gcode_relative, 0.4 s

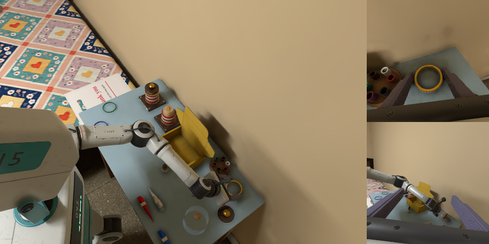R 394 -165 1126, 36 93 -7, 93 -36 0, 128. L 718 115 778, 72 17 -68, 23 -97 0, 80. Base. Camera 346 -260 1871, 16 56 -81, 98 -18 7

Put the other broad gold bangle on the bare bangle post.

T2 G91 G1 X-0.1 Y-0.2 Z10.1 A0.0 B0.0 C0.0 S72.0
